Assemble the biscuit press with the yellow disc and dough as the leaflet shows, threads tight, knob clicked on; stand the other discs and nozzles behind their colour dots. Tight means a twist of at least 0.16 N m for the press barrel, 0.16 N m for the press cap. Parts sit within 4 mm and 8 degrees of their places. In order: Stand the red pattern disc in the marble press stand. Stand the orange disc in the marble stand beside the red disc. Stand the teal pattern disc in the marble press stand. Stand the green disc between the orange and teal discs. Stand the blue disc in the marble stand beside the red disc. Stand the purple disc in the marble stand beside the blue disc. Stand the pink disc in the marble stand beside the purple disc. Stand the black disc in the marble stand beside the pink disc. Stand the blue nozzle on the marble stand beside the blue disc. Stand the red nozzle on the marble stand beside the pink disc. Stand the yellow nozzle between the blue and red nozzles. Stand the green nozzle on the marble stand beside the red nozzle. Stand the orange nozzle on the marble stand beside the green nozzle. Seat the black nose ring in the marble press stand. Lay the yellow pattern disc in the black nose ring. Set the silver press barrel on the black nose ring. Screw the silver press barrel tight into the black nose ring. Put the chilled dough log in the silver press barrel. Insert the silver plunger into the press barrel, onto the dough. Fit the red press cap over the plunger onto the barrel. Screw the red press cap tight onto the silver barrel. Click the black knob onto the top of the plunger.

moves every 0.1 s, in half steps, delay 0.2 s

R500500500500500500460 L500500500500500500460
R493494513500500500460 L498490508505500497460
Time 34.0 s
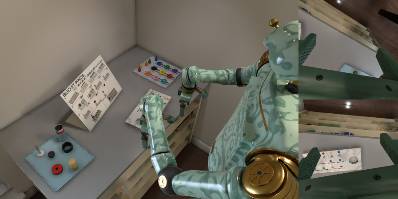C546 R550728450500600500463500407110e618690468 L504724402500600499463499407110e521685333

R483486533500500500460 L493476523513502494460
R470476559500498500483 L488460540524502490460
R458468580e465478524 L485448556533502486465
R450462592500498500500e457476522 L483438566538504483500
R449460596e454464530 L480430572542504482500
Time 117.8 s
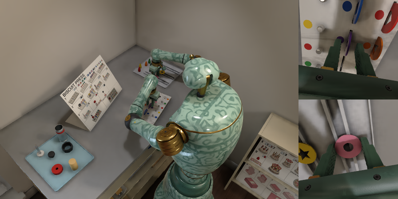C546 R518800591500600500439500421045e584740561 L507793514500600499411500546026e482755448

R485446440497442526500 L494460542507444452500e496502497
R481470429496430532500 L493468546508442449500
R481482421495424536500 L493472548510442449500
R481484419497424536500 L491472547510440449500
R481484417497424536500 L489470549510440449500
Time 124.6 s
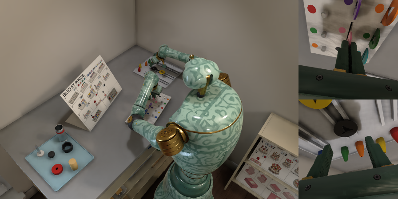C546 R515793620469587539421499439060e594745561 L514788526512597523411500546003e486759449

R497544504 L502520498
R500536500 L500514498
R500522498 L500508500
L498504500
L502502498
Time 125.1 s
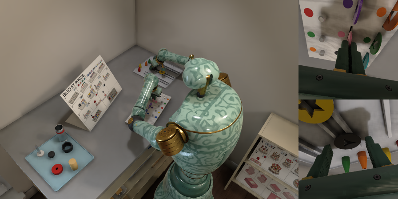C546 R514801621470587540421500439060e592748560 L514792526512597523411500546003e487760448

L505502497
L502510498
L500520500500502500500
L500516500
hold
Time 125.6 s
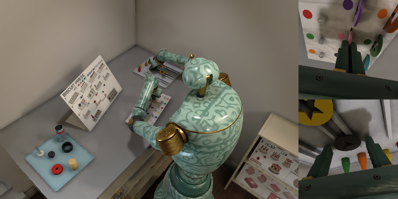C546 R514802621469586540421500439060e592749560 L514794526512597523411500547003e487761447

hold
R500498498500500500481 L500500498500500500523
hold
hold
hold
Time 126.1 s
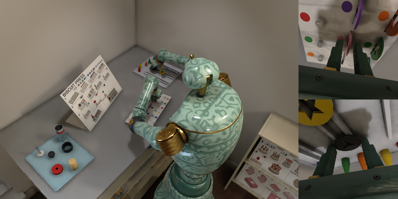C546 R514802621469586540421500439045e592749560 L514795526512597523412500547026e488762447

R500494500 L500496500
R498472498500498500500 L500480500
R492448490500494502500 L500462500500498498500
R468438463500474510500 L497446504500488490500
R442442434502454519500e527490505 L493442507498478479500e490478508
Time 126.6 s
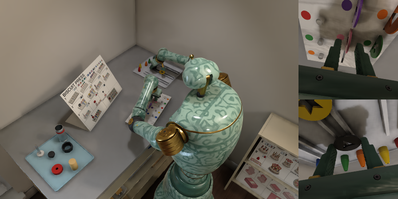C546 R514800621469586540421500438045e592748560 L514794526512597523412500547026e487762447

R431448413501442525500 L488454512496468469500
R435450406501436527500 L487470516495462462500
R448452402501434529500 L484478519496460458500
R460450403501436529500 L484478519498460459500
R472450401501436529500 L482478519496458458500
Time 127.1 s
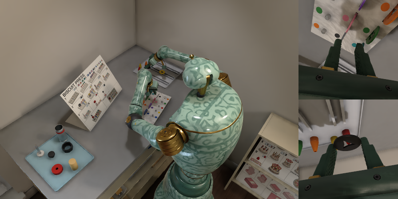C546 R499784601440577520457490410045e598746561 L511782530530592526406524523026e485757449

R485450399501434529500 L482476519496458458500
R499450400501434527500 L482476519496458458500
R512450396501434527500 L482476521498458459500
R526450395501436529500 L480476521497458461500
R539450395501436529500 L480476521495458460500
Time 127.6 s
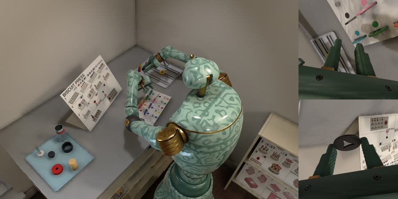C546 R495772578423562485510488401045e604749560 L507777534549580536417555490026e483758447

R552458398501434527500 L482478519497462463500e506520489
R557476405499438524500 L482480517499466465500
R543524433499458516500 L487484514499474473500
R523566468498478508500 L490488508499482484500
R509578487 L495494505500490492500
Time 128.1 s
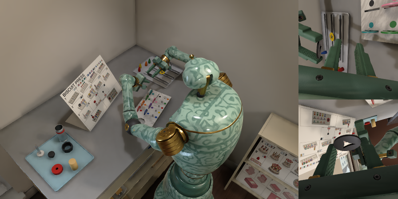C546 R507762550433544441566499425045e610752558 L501770540558561555452579462026e483762444

R503560494
R500532498
L502498498500500500500
hold
hold
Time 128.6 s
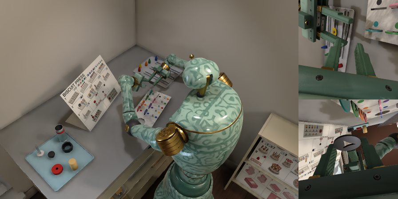C546 R509776548435542436570500429045e611759555 L500769541557558558459582459026e483763443

L513506509500500502500
L525514519497500504500
L532522525
L532526526497500504500
L528526524
L522520521
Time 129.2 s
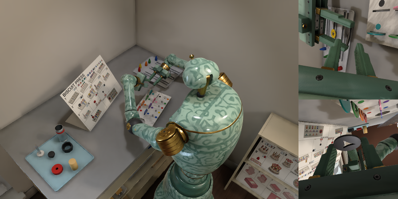C546 R509776548436542436570500429045e611759555 L504771544557559557458580458026e486762446

L512512511
hold
R500500498
hold
L500498500500500500475
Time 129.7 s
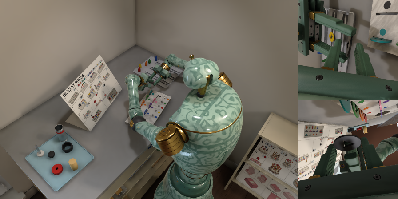C546 R509776548436542436570500429045e610759555 L509777549556560556457580457026e490762449

hold
hold
hold
hold
hold
R500500498500500500515
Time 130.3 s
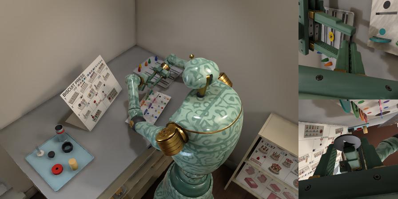C546 R509776548435542436570500429045e611759555 L509777549556561556457579457002e490762449

hold
hold
hold
R509492508 L494492491502502502500
R526482525502498498500 L482478476503506507500
R536484537512496492500 L488478469506518520500
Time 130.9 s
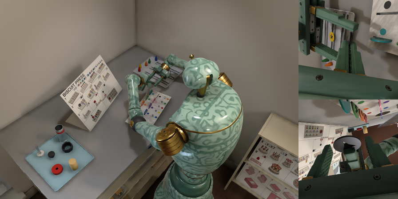C546 R509777548435542436570500429060e611759555 L509777549556560557457580457002e490762449

R534496543528492479500 L507490473511534537500
R528508544541488469500 L524504480517546548500
R523512541545486466500 L531510486520550555500
R519516538548486464500 L531512486520552557500
R517516538548488464500 L531510488518552554500
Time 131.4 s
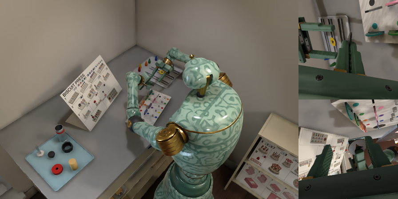C546 R516775557445561442574503433060e611751559 L509774543552569550432569476002e487760448

R517514538546488464500 L531510490518550554500
R519512538548486464500 L531512490520550555500e513500509
R519512538548486464500 L527520489518548552500e514508503
R517510536545488466500 L524536490516542546500
R514506533538490471500 L518548493512530533500
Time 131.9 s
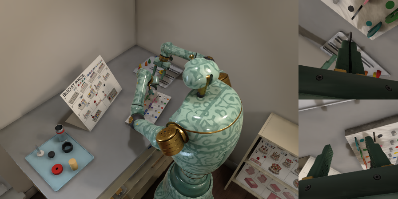C546 R521780568476593471583504445060e602742563 L517777540535583543407526525002e489759450

R512504525528492479500 L509550498507514516500
R507502516519494485500 L502538498
L502518498500500500500
hold
hold
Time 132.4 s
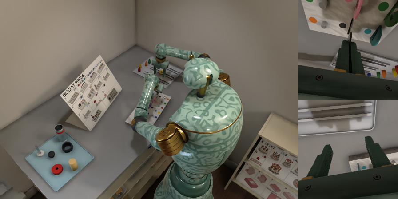C546 R524782575499600499588500453060e595738563 L521788539524587544412500547002e491764448

L500498500
hold
L500504500
L500514500
L500518500
L500516498
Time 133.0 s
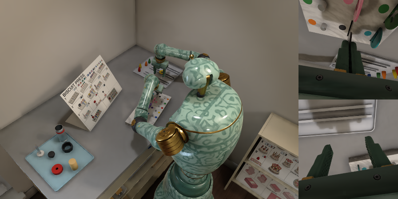C546 R524781575500600500588500453060e594738563 L521789539524587544412501547002e492764448

L500512498
L498508500
L500510500
L502510498
L502518498
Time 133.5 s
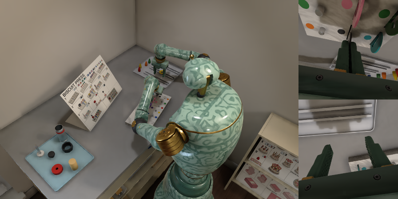C546 R524781575500600500588500453060e594738563 L521792539524586545412500547002e492765447

L502528498
L500526500
L500508500
hold
R502500500
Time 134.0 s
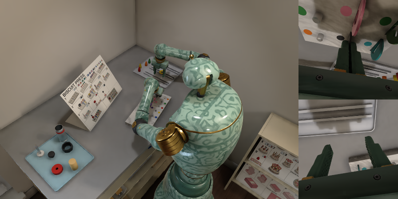C546 R524782575500600500588500453060e594738563 L521795539524587544412501547002e493767447

hold
R500500500500500500476 L500502500500500500524
L500500500
R500490500 L498484498
R502472498 L497452493
R502452498 L483442470495498503500
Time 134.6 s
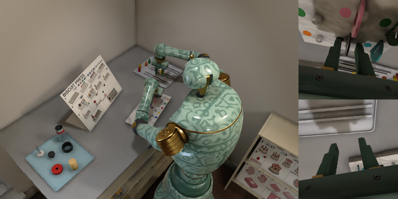C546 R524782576500600500588500453036e595738563 L521796539524587544412501547026e493767447

R502436500 L462454434489494504500
R513440515509498496500 L440472401485492505500
R533464539522498490500 L430486387482492507500
R548496556532496484500 L429494382480490508500e428492429
R557526566536496483500 L429498382478490508500e429484423
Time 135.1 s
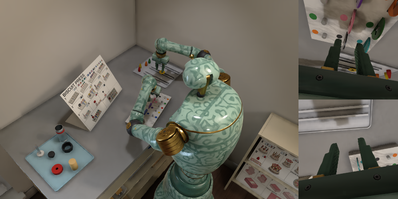C546 R525771576500600501588500453036e595731565 L515786530521589540410501544026e483764441

R558542568538494481500 L429498382478492506500e430476419
R556546568538494481500 L429496382478492506500e433466416
R558546568538494481500 L429496380478490506500e438462409
R557546566538494483500 L431496381478490506500e447458406
R555544562538494483500 L429496380478490506500e454456401
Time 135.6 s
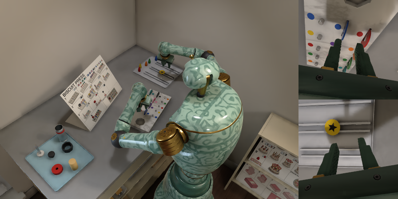C546 R539776594515593534590501457036e602734565 L494784496511596526406501535026e464760420

R550538557536496484500 L429496380478490506500e462456399
R542530549529496487500 L429496382480490506500e473456399
R530522534520496490500 L433494385480492506500e484458401
R519514520513498494500 L440494399482492507500e492462413
R509506508 L454496420485494505500e498470435
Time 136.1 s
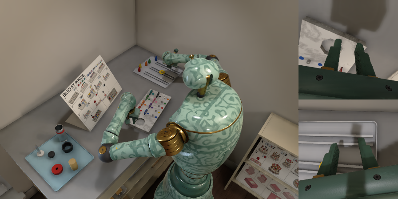C546 R552786610525575561592500462036e609740563 L476783466504599510403501526026e454749394

L473500450489496502500
L488500477
R500500500
hold
L500498500
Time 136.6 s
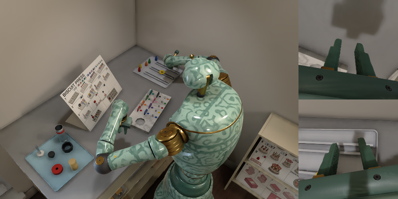C546 R555788612526571565593500462036e611741562 L466782448500600500402500521026e453743379

B500499503
B499497515
B498495532
B497492548
B496490560
B496488568
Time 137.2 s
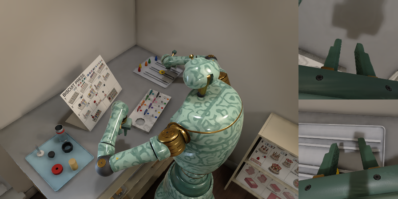C546 R547788612523571566594500467036e606741564 L466782444500600500401500517026e457743374

B496488569
B497489565
B497490558
B497492544
B498495528
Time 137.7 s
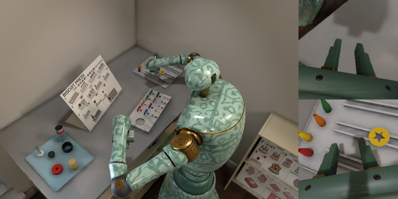C546 R514788604509571570599500487036e578741571 L470782423500600500400500496026e478743351

hold
B500500503
B500500502
B500499504
B499499506
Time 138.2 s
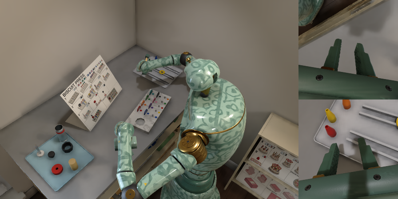C546 R497788598501571570600500498036e568741571 L474782413500600500401500485026e487743343

B499499507
B499498509
B500498511
B500498512
B499498513
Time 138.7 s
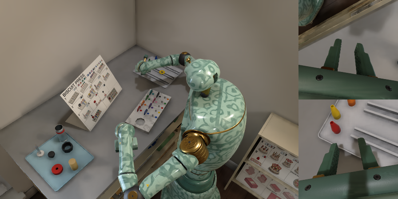C546 R494788596499571570600500501036e565741571 L475782410500600500402500482026e490743342

B499497515
B499497516
B499497517
B499497517
B499497518
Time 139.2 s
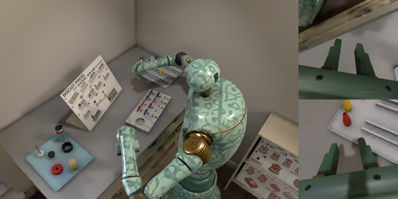C546 R487788592496571570600500505036e559741571 L477782406500600500402500478026e496743338

B499497518
B499497518
B498497518
B498497518
B499497517
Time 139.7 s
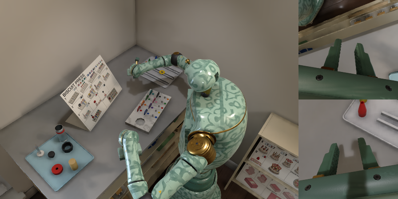C546 R478788587491571570599500513036e551741571 L481782400500600500404500471026e503743334

B499497516
B499497516
B499498516
B499498515
B499498513
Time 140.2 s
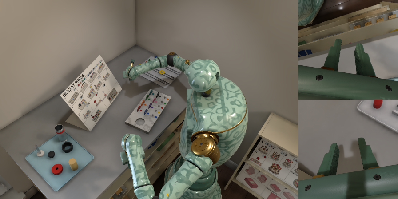C546 R469788581487571569598500519036e544741569 L484782395500600500406500465026e511743330

B499498512
B500498510
B500498509
B499499507
B499499506
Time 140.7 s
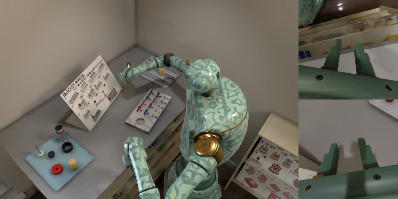C546 R464788576483571568597500523036e538741568 L487782391500600500408500461026e517743328

B500499504
hold
B500500501
B500500502
B500500503
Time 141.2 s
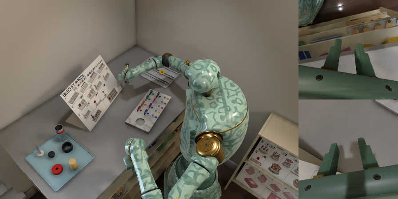C546 R461788574482571568597500525036e536741568 L488782390500600500409500459026e519743327

B500499504
B499499505
B499499507
B500499508
B500498508
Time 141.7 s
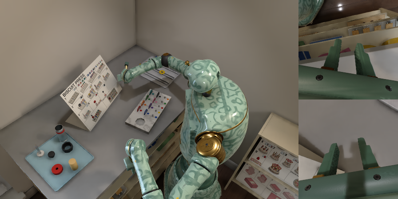C546 R460788573481571568596500526036e535741567 L489782389500600500409500458026e520743326

B499498508
B499499508
B499499508
L500500498 B500499507
B500499506
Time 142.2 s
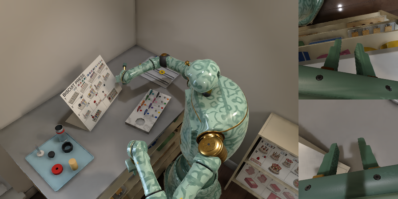C546 R456788570479571567596500529036e531741566 L491782387500600500411500455026e524743325

B500499505
B500499504
hold
hold
hold
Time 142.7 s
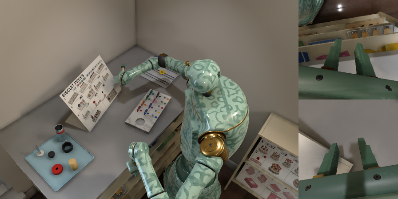C546 R454788568478571567595500531036e529741566 L492782385500600500412500453026e527743324

R505474505500502500500
R513452515500504500500
R540458546500512500500
R567484576500520500500
R581502595500526500500
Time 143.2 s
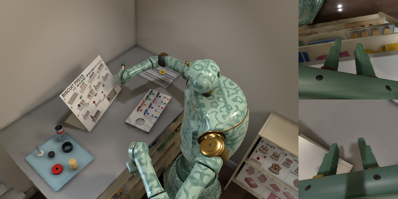C546 R455783569479571567595500530036e530739567 L492782385500600500412500453026e527743324

R585508598500526500500
R585508598500526500500
R587508596500526500500
R585508596500526498500
R585508596500526498500
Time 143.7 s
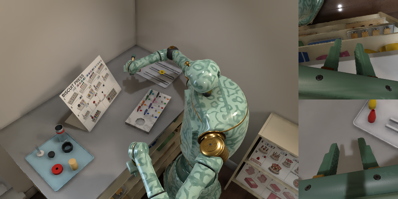C546 R474783592493571570600501509036e546732577 L492782385500600500412500453026e527743324

R585508596500526500500
R586508594500526500500
R584506592500526500500
R584506594500526500500
R582508591500526500500
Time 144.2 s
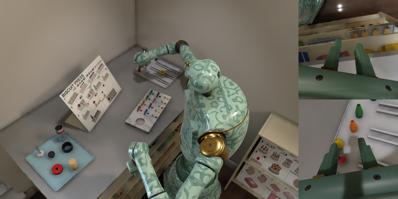C546 R495785615508571570599500488036e560724581 L492782385500600500412500453026e527743324

R579508585500524500500
R562506567500518500500
R544502547500512500500
R522500523500506500500
hold
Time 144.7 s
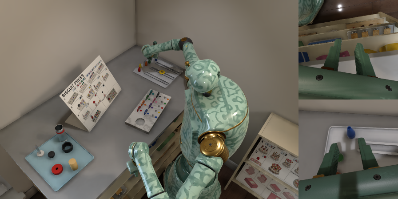C546 R516788639524571566594500466036e566719581 L492782385500600500412500453026e527743324

hold
hold
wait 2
R498500498
hold
R498500500
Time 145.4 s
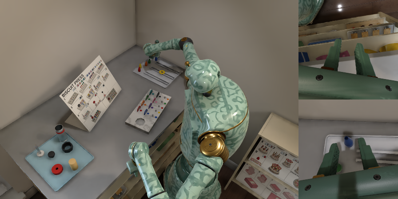C546 R520788643527571565592500462036e566719582 L492782385500600500412500453026e527743324

hold
hold
R508506522502502498500
R514516543
R513536539
